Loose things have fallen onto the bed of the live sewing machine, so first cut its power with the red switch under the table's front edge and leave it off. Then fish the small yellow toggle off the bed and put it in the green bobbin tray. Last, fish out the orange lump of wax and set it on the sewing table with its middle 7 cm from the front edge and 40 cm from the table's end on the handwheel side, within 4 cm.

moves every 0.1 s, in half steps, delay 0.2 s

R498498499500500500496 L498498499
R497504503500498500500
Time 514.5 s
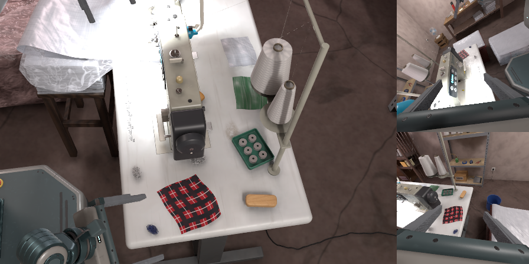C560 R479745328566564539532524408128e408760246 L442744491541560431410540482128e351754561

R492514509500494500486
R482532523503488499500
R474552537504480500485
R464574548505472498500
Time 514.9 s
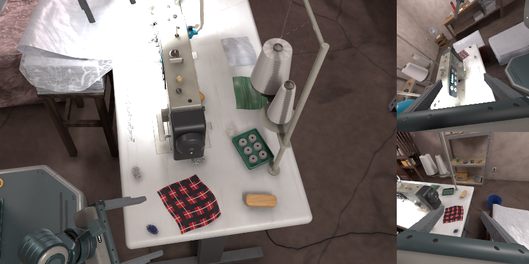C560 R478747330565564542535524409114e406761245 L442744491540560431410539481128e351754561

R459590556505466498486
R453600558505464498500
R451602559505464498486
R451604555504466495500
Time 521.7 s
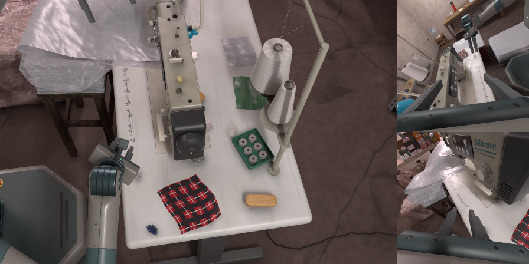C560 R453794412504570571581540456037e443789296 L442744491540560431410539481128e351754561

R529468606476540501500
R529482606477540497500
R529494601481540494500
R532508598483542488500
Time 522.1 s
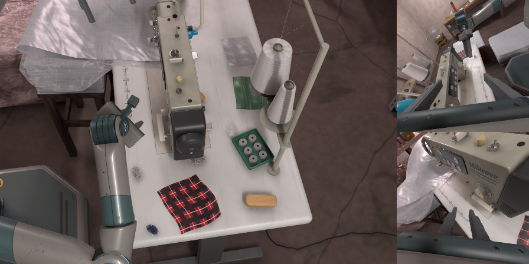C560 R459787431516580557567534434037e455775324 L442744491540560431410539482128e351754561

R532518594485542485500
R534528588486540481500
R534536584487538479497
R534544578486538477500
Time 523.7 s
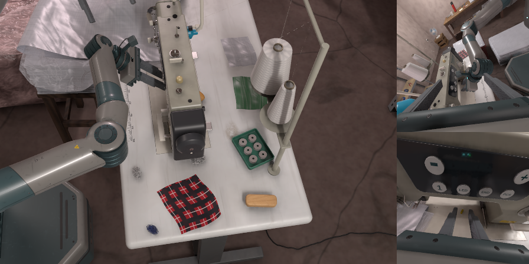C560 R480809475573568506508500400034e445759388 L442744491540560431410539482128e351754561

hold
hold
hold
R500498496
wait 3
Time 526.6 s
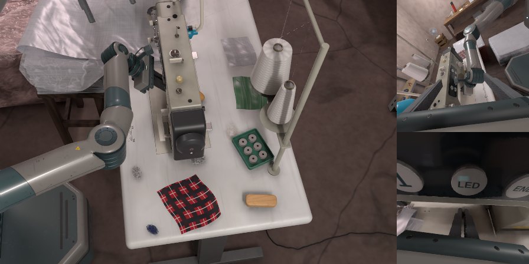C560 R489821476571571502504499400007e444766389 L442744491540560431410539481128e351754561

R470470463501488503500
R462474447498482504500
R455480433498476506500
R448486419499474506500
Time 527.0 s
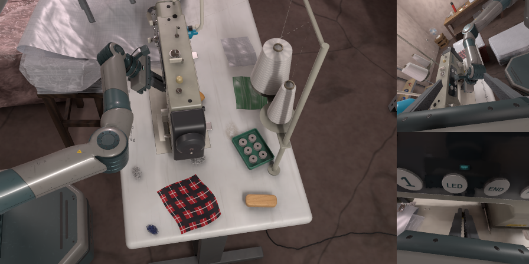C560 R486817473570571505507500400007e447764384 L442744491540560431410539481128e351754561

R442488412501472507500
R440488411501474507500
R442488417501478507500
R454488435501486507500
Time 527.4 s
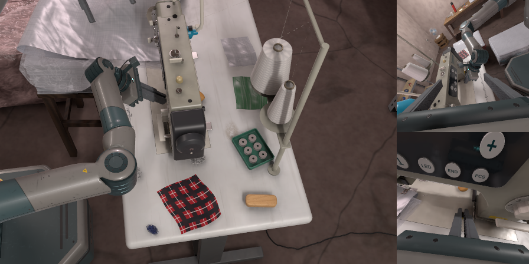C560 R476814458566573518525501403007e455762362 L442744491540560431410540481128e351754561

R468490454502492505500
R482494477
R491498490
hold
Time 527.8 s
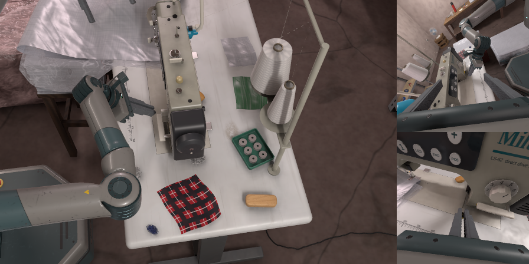C560 R468813447561575525533504406007e457762351 L442744491540560431410540481128e351754561

hold
hold
R495496485500498500500e503496484
R492494468501496503500e504490469
R487488438501494503500 Le503504499
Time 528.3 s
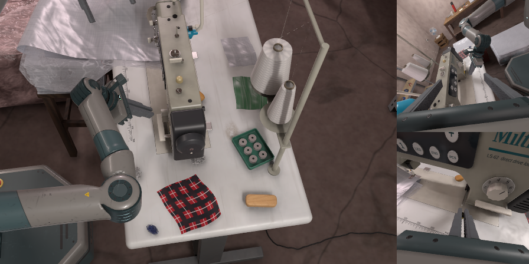C560 R468813447561575525533504406007e457762351 L442744491540560431410539482128e351754561

R485486413502490505500
R489480389502490505500
R495482374501490507500
R507480371500490504500
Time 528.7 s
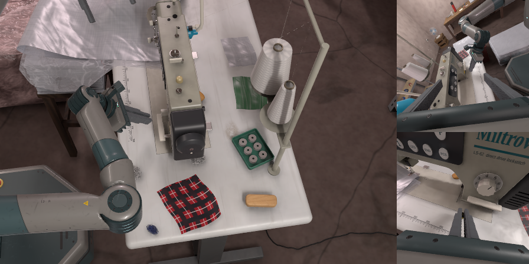C560 R466811438559576527537505407007e458760341 L442744491540560431410539481128e351755561

R522480370501492503500e472486340
R540480376499494502500
R555480382502494501500
R574482392
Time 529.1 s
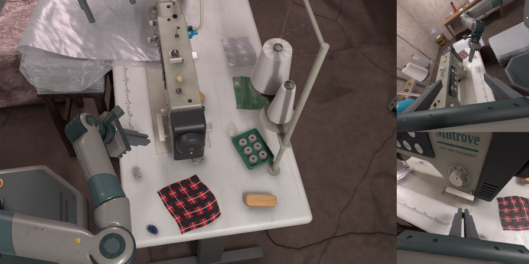C560 R468808413555577532543507410007e454758307 L442744491540560431410540481128e350754561

R590484406503496497500e448496382
R605484421504498495500e455492407
R614486436506498496500 Le507504499
R623486450506498496500
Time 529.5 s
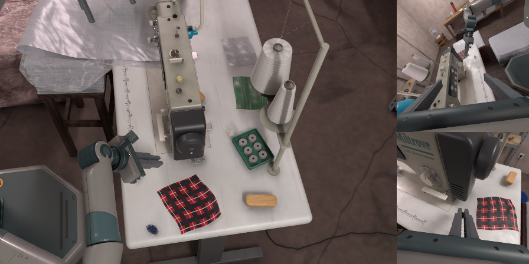C560 R481805395554577535545508411007e445756285 L442744491540560431410540481128e350754561

R629488462506498496500
R630492475507500494500
R632492486507500494500
R634492503507502494500e524504541
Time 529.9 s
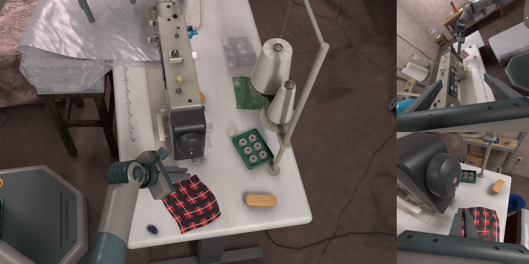C560 R504803387555575538547510412007e442756280 L442744491540560431410540481128e350754561

R633492515506502496500
R630492527506502496500
R626492541506502496500
R620498555504502495500
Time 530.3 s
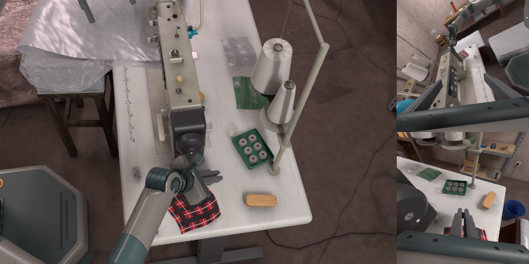C560 R528802387556572540547513412007e446757288 L442744491540560431410539481128e351755561

R613504567504504495500
R597508578
R578510581502504496500
R552508568
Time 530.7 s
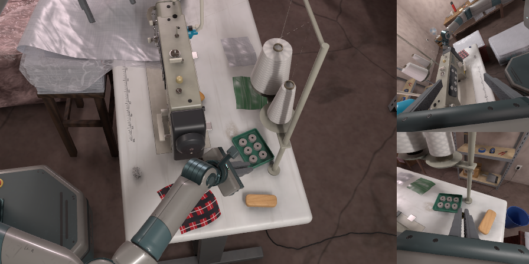C560 R549802396558570542546514412007e454759307 L442744491540560431410539481128e351755561

R527506549501504498500
R510504528
R503502514 L498496495
hold
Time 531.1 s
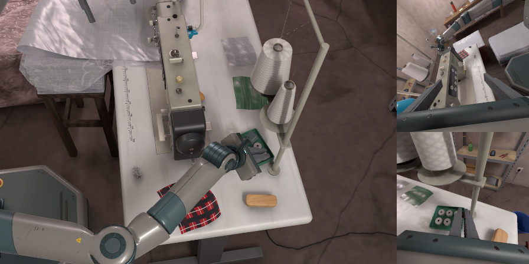C560 R559804407559569541545514412007e457760321 L442744491540560431410539481128e351755561

hold
hold
hold
hold
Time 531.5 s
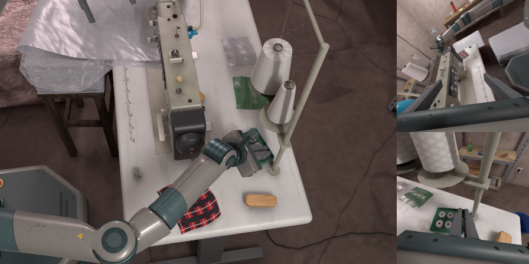C560 R559804408560569541544514411007e457760322 L442744491540560431410539481128e351755561

hold
R497508501e499498506
R497522501e501506509
R498542504
R498556504
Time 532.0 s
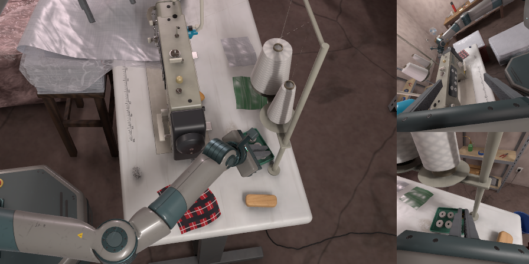C560 R559806409560569541544514411007e457760322 L442744491540560431410540481128e351755561

R499550502
R500534500
R499518497
R498508499500500500510
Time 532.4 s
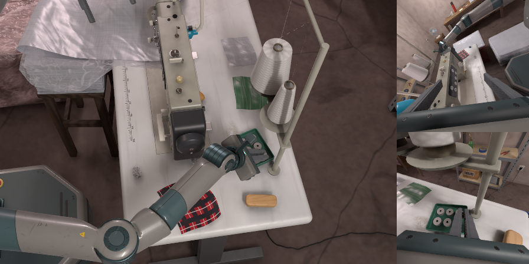C560 R560815410559569541544514411007e457764324 L442744491540560431410539482128e351755561

hold
R496500498
hold
hold
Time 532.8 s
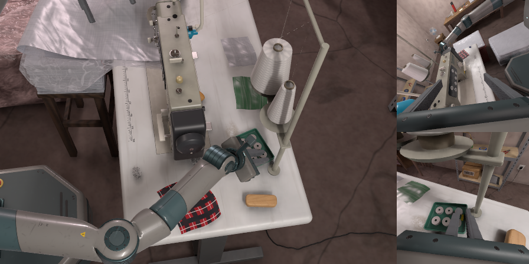C560 R560816410559569541544514411017e457765324 L442744491540560431410539482128e351754561

hold
R497484497
R495470491
R484446476499502502500
R469434454498504504500
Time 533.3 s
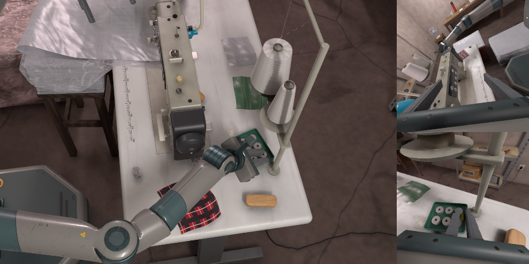C560 R559815410559569541544514411017e457764323 L442744491540560431410539481128e351755561

R449440426497506507500
R431460406495508511500
R413478404495508513500
R396488412495506513500
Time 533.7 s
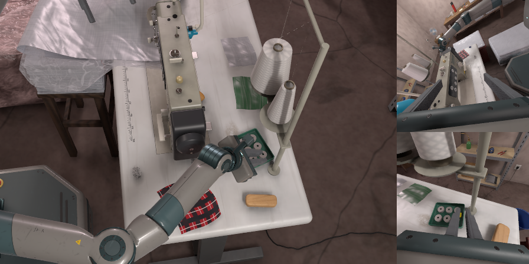C560 R553805401559571538541514410017e455758310 L442744491540560431410539482128e351755561

R382492430493504510500
R374492444494504508500e465478413
R367494461492504508500e469482430
R365494471e470484442
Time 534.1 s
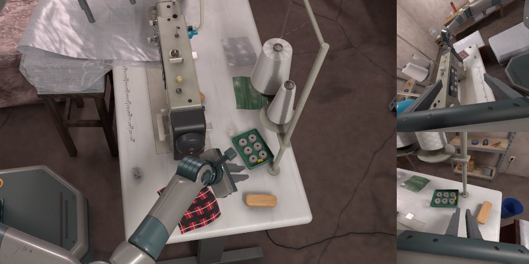C560 R535803386556576533537513408017e448755292 L442744491540560431410540482128e351755561

R363494485493502506500e477486458
R364490497495502507500e484486471
R365488512494502508500e495482491
R369484527494504508500e508480517 L498498499
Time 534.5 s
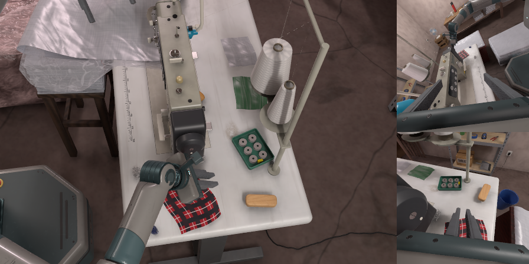C560 R512801382555578529534511407017e443752282 L442744491540560431410539482128e351755561

R376482547495504507500e522476544
R385480566495506507500e536474569
R399478585496506505500e545472598
R411482597497506503500e548474616
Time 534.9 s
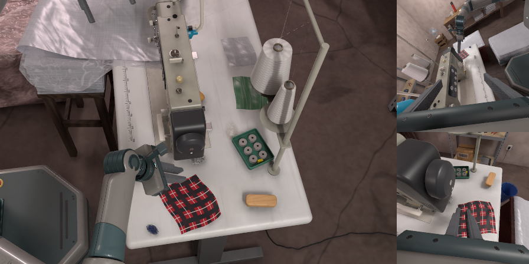C560 R489799387552581526532510406017e446748287 L442744491540560431410539482128e351755561

R426484608498506499500e547478631
R438484615499508497500e542476642
R448486621500508496500e535484654
R458490625501508494504e525486656
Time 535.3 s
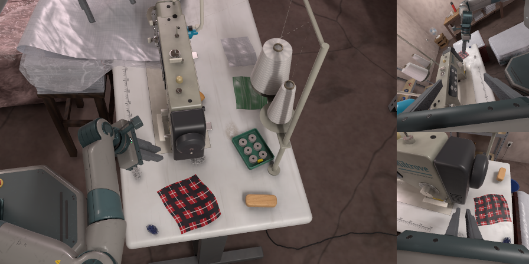C560 R475795405553582522528508404017e454743310 L442744491540560431410539482128e351755561

R468494627501508492500e515492654
R476498627503508488507e503496656
R487506627502510486500e495506654
R499516626502510481513e486510651
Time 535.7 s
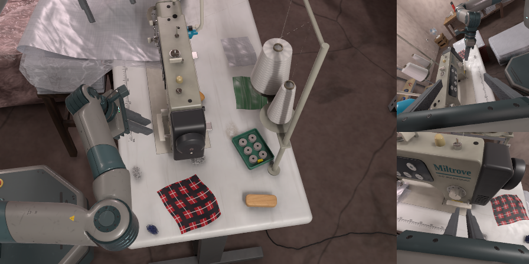C560 R468794428557580519523507403028e457741338 L442744491540560431410539482128e351755561

R512532620501512477500
R526544613501512472512
R545552599501514466500
R562554585501514461505
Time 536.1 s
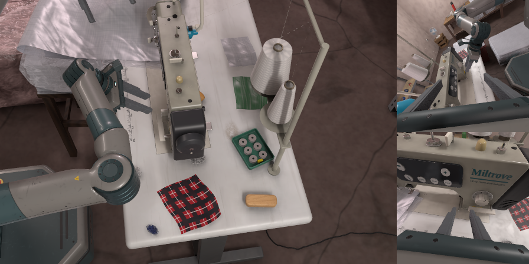C560 R468798450567573515516505401053e454744364 L442744491540560431410539482128e351755561

R576550567501512457500
R585542551500510454500
R585534534499506456500
R578526520499504461500
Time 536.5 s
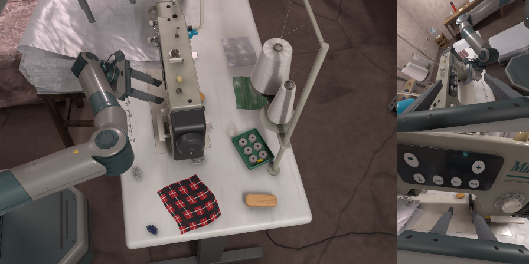C560 R479808465583555508508502400058e448752382 L442744491540560431410539482128e351755561

R561516509500502470500
R540508502500502478503e488518517
R523504497e493508510 Le497500503
R510500496501500494500
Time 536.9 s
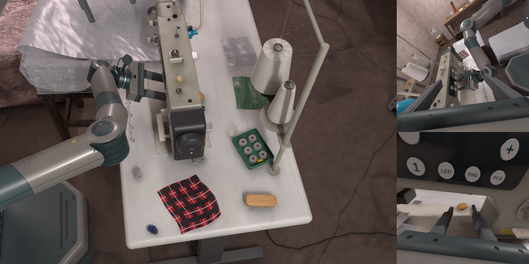C560 R492812470593536505505500400058e445757389 L442744491540560431410539482128e351754561

R503502497
hold
hold
hold
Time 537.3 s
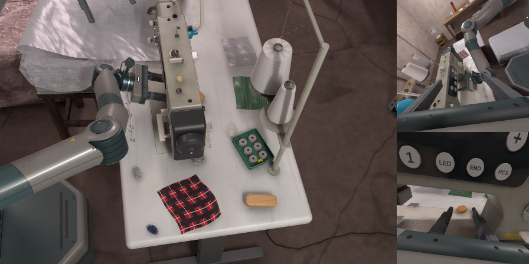C560 R494813470595532505505500400061e445758389 L442744491540560431410539481128e351754561

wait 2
R510502498500500500497
R524508499500500500496
R545518502
R558524503
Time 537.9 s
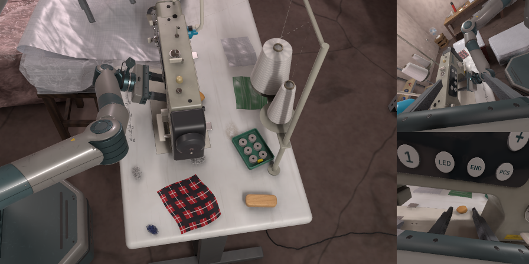C560 R496814470595532505505500400057e445758389 L442744491540560431410540481128e351754561

R559526504
R551522502
R538516503
R526510500
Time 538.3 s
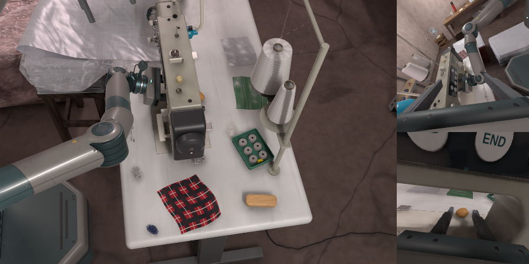C560 R507818471595532504505500400057e444762389 L442744491540560431410539481128e351754561

R513506499
R507502499
hold
hold
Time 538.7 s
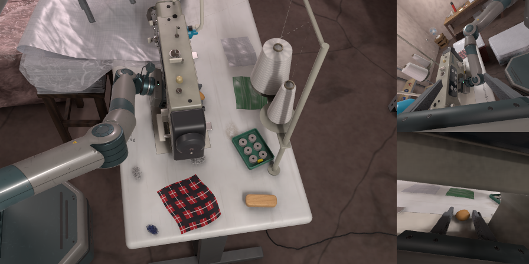C560 R510820471595532505505500400057e444764390 L442744491540560431410540482128e351754561

hold
R499498497500500500496
hold
R499498497500500500496
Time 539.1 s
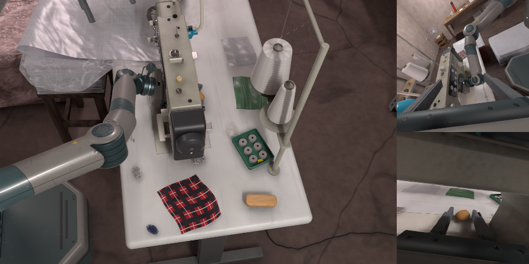C560 R511820471595532505505500400053e444764390 L442744491540560431410539481128e351754561

hold
R496496498500500500496
hold
R499496497502500501496
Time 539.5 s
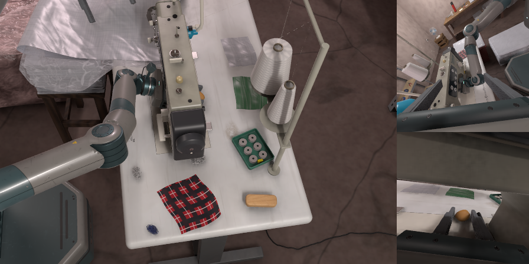C560 R511820471594532505505499400045e444764389 L442744491540560431410539481128e351754561

R499498497
R499498497500500500496
hold
hold
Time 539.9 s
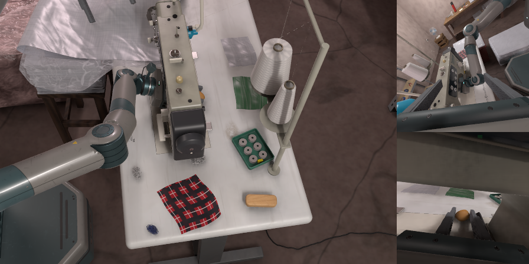C560 R511820471594533505505500400043e444764389 L442744491540560431410539481128e351754561

hold
R491492496
R483486495
R471478492500498500500
R459474489
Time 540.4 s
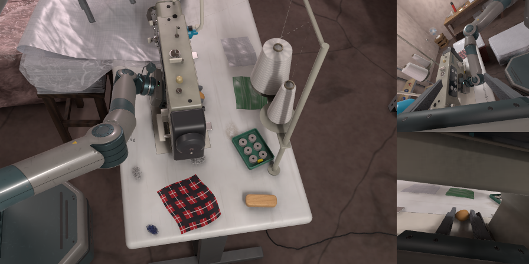C560 R510820471594533505505499400043e444763389 L442744491540560431410539481128e351754561

R446470484500496500500
R436468477501494498500e512472481
R427466471501492498500e514468478
R424468470500492500500e513466475
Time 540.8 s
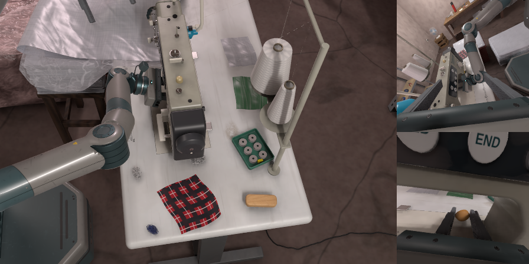C560 R502816469594533507507500400043e446759386 L442744491540560431410539482128e351754561

R437474473e509470484
R454480480500496500500e502472494
R475490487e499482502
hold
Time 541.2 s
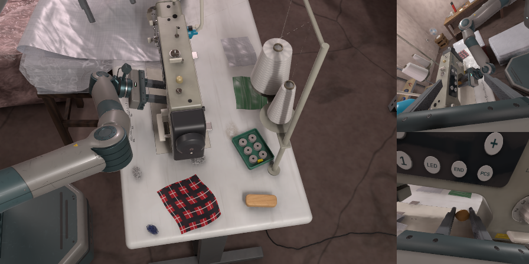C560 R490811465594533512512500401043e448753382 L442744491541560431410540482128e351754561

hold
hold
R494500493500498504500
R486502487499496508500
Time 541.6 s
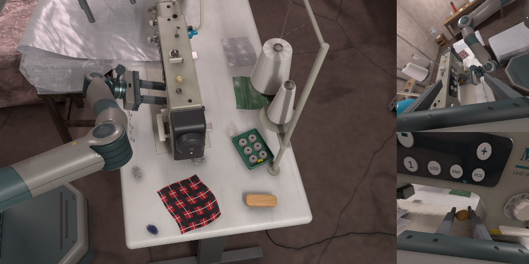C560 R488810464594532512513500401043e448751382 L442744491540560431410539482128e351754561

R473506477497494516500
R456510466496490524500
R439512450494486530500
R424510437493482532500e525478426
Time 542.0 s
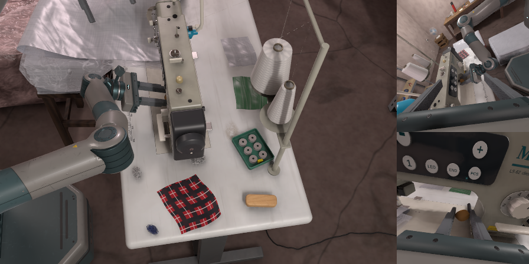C560 R484811461590541515517500401043e450750377 L442744491540560431410539481128e351754561

R419508431495482528500e522476427
R416506421492488525500e516480437 Le503504497
R422506434494488519500e511488448
R432516445495490517500e509500458 Le505508498
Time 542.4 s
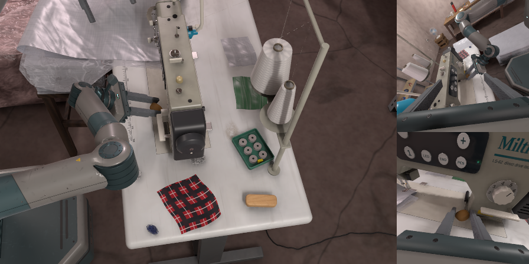C560 R471813449580556523527500404043e455745364 L442744491540560431410540482128e350754561

R448524458495492513500
R461530468496494509500
R476532479
R488524488
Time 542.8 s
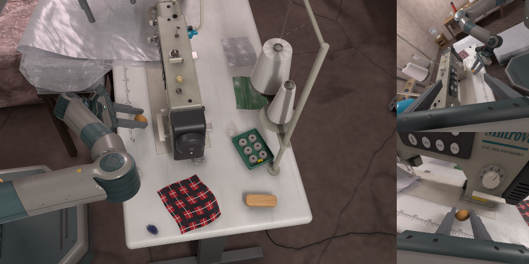C560 R461817441573563525533500406043e456746358 L442744491540560431410540481128e351754561

R495514496
hold
hold
R499502497
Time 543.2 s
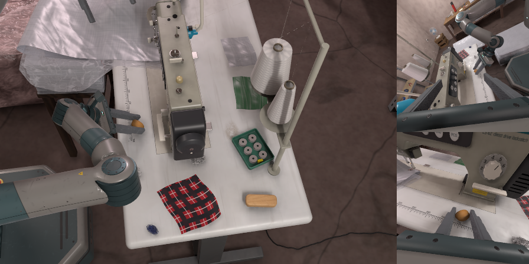C560 R459820440573564526533500406043e456749357 L442744491540560431410539481128e351754561

hold
R499502497499500502500
hold
R499500497
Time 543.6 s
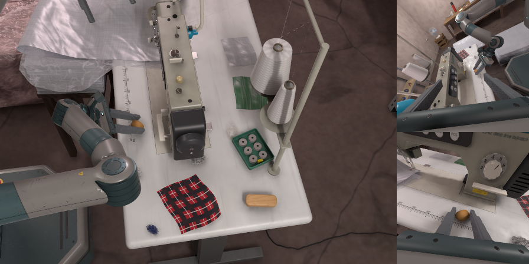C560 R459820440573564526533500406043e456749357 L442744491540560431410540482128e351754561

R499498497500500500500
hold
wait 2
R498498499500500500518
hold
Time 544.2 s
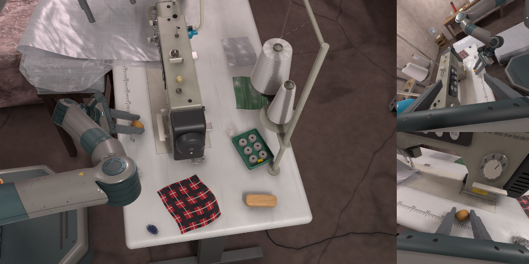C560 R459820440572564526533500406043e456749357 L442744491540560431410539481128e351754561

hold
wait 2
R495492496
R489486495
R483474493500500500503
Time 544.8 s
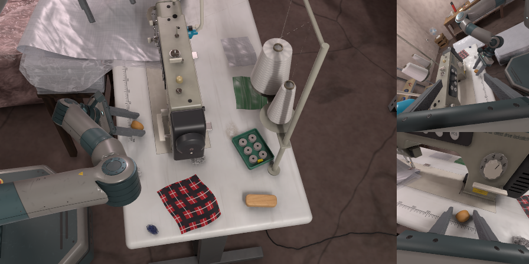C560 R459820440572564525534500406061e456749357 L442744491540560431410539482128e351754561

R479462493500498500500
R475446492
R475434494501496498500e497454497
R474422495501494498500e497442492
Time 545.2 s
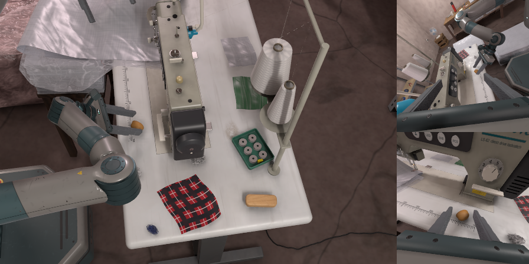C560 R456814439572564526534500406064e456745357 L442744491540560431410539482128e351754561

R476414496501492498500e495438487
R479422498500494500500e495446487
R486440498500496500500e492456492
R493464501500498500500e499474493
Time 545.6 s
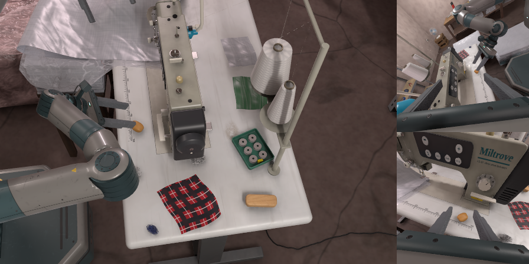C560 R451801439571564529538500408064e455735356 L442744491540560431410540482128e351754561

R496484500
hold
hold
hold
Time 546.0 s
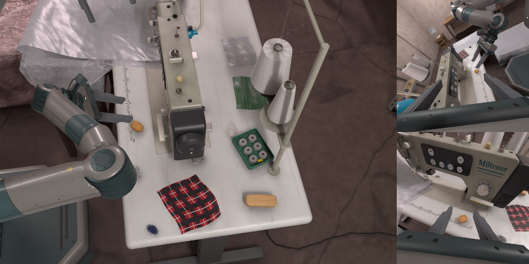C560 R451796439571564530539500408064e454732355 L442744491540560431410540482128e351754561

R499498497
hold
hold
hold
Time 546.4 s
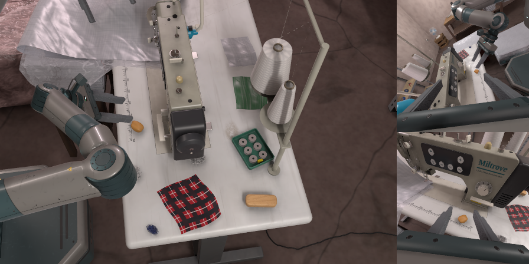C560 R451796439571564530539500408064e454732355 L442744491540560431410539482128e351754561

hold
hold
hold
